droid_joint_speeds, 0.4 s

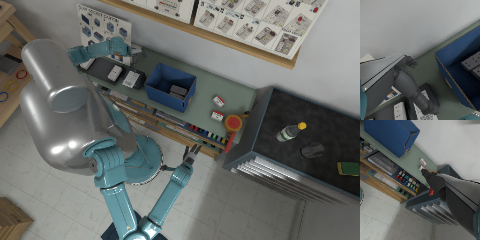R joints -42 63 28 132 63 -57 1, 298 -369 1051, -8 -4 -100, 90 42 -9, 30, tips 56 104 74, 27 144 97, 4 153 102. L joints 12 45 -17 133 30 -101 78, 378 279 1071, -5 -28 -96, -79 -58 21, 96, tips 15 21 118, 21 -115 118, 4 -116 120. Torso joints 478. Base. Camera 201 -465 2072, 17 29 -94, 84 -54 -1

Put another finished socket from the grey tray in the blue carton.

[0.00, 0.00, 0.00, 0.00, 0.00, 0.00, 0.00, 0.69, 0.000, 0.000, 0.000, 0.000, 0.000, 0.000, 0.000, 0.000, 0.000, -0.51, 0.01, 0.45, 0.00, -0.13, -0.25, 0.66, 0.00, 0.000, 0.000, 0.000, 0.000, 0.000, 0.000, 0.000, 0.000, 0.000, 0.000, 0.000, 0.000, 0.000]
